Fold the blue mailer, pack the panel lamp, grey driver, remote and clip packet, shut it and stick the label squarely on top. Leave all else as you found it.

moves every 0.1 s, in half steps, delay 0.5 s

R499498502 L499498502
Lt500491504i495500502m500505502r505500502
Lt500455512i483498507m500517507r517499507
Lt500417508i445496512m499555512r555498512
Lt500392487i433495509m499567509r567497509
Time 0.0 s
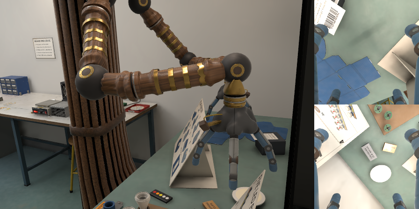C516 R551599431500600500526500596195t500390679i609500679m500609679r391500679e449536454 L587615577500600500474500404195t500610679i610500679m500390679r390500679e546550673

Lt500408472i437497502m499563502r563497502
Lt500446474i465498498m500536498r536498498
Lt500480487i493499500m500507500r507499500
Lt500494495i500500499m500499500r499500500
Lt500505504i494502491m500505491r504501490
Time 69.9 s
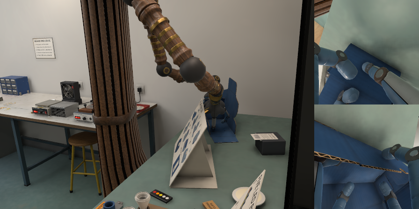C516 R583645655506584554519445582089t500446678i557498679m500555679r444500679e535543532 L588646697479567429530573561015t500500679i534500632m500466632r398499679e509568715

Ri495504499 L504492499504500516500r508501501e524490531
Rt500486503i495504499 L506488497511500519500r511500502
Ri495504499 L503488496518500514500
L499492492522502501500
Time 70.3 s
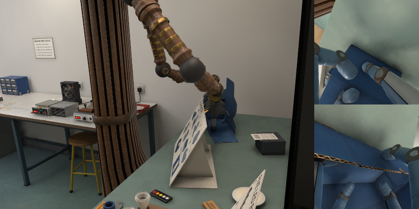C516 R583645655506584554519446582089t500446678i557499679m500555679r444500679e535543532 L588646697480569430530572562015t500500679i534500632m500466631r397500678e508568713

R498510502i495503499 L493502491521502489500r504500503
L491510491518502481500r506500504
L491514493513502478500r506499504
L493518493509502477500r511498504
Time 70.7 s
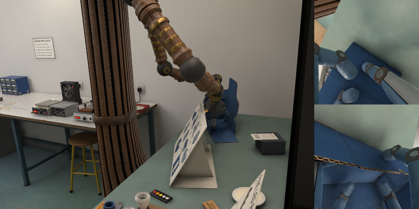C516 R583645655506584554519446582089t500446678i556500679m500555679r444500679e535543532 L589645697473569433524572565015t500500679i534500632m500466632r398500677e511567717

Rt500486503 L493520493507504477500r514496503
L493518493506504483500r512495502
Ri495502499 L495512493505504491500
L495510495
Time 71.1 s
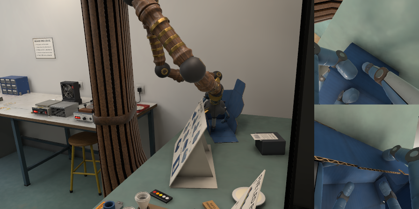C516 R583645655506584554519446582089t500446678i556501679m500555679r444500679e535543532 L589645697479578442527562573015t500500679i534500632m500466631r396501678e505569710

Rt500485503 Lr497498498
Lr496498497
Lr494497496
Lr496497497
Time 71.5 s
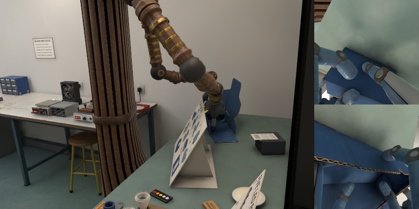C516 R583645655506584554519446582089t500446678i556501679m500555679r444500679e535543532 L589647697491582443536556575016t500500679i534500632m498464631r401501680e499570701

R496508503506492497500 Lr499498499
R492506503503478496500 Lr502501502
R488506502501470494500 Lr503502503
R486504500501466494500i498500500 Lr503502502
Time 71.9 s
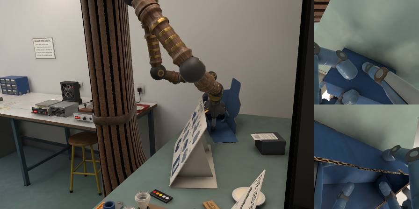C516 R583645655506584554519446582089t500446678i556500679m500555679r444500679e535543532 L589647697492582443536556575017t500500679i534500632m498464631r400501679e499570701

R487492496501472494500i500499500m500501500 Lr506502503
R492472489i503498501m500501500 Lr508502503
R492448487502496498500t500492501i504498501 Lr509502503
R493422493503500496500t500505499 Lr509501502
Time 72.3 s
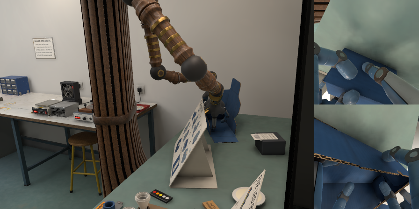C516 R582644655504584555512445583090t500445678i553502678m500555679r444500679e538541532 L589647697492582443537556574016t500500679i534500632m497464630r397498677e499570701

R490412501507500489500t500511498 Lr508500501
R487412506510502483500t500510498 Lr506498500
R484434516513504478500t500506499 L493508495
R482468535519504473500
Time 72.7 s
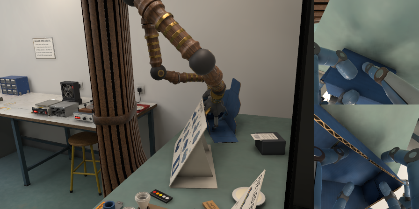C516 R580642654497584554495446584102t500434681i552502678m500555679r444500679e545535531 L589647697492582443537556574017t500500679i534500632m498463631r400501679e499570701

R485494551520504471500
R488508558522504471500
R492510547517502476500
hold
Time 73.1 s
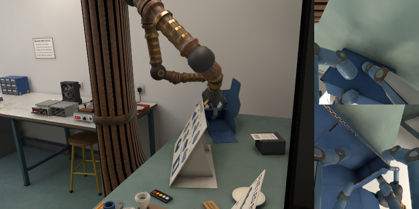C516 R578624654504582557491443582094t500442679i555500679m500556679r444500679e541532521 L589647697492582443537556574017t500500679i534500632m498463631r402502679e499570701

R497502504
R498500500502500500500
hold
R498500498
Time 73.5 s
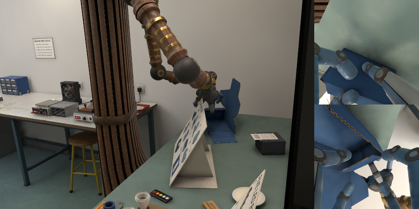C516 R576620664522570568481435574092t500444679i555500679m500556679r444500679e525544522 L589647696491582443537556574017t500500679i534500632m498463631r402501679e499570701

Rt500505501i499500501m500499501r501500501
Rt500524503i500501506m500491503r507501505
Rt500550499i486503509m499485509r514502509
Rt500568486i478504508m499479510r521503509
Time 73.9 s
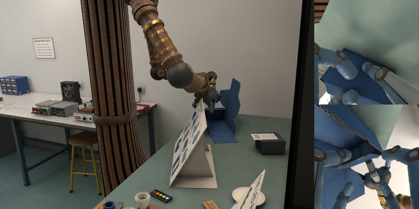C516 R576621667525567570477434571092t500444679i555500679m500556679r444500679e521547524 L589647696491582443537555574017t500500679i534500632m498463631r402501679e499570701

Rt500560478i478504504m499482506r519502505
Rt500537480
Rt500517487r506501500
Rt500505496i495500499m500496499r503500499
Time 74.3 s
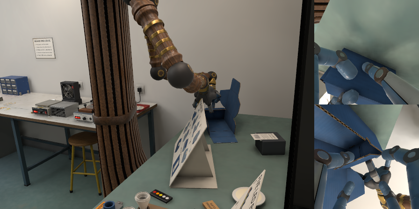C516 R576621667525566570477434571074t500459682i556501683m500552681r447501682e521547524 L589647696491582443537555574017t500500679i534500632m498463631r402501679e499570701

Rt500496503i487498489m500493491r510499490
Rt500489508i494496471m500492472r506498470
Rt500473517i500496452m501497450r502497452
Rt500477515i512497456m501504451r488498455
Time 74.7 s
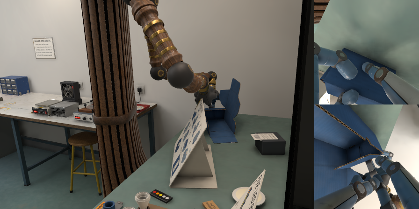C516 R576621667525566570477433571000t500524664i535505689m499535690r465503690e521547524 L589647696491582443537555574017t500500679i534500632m498463631r402501679e499570701

Rt500480513i514498473m501500466
Rt500492504m500504487
Rt500496502i505500497m500503496r496500497
hold
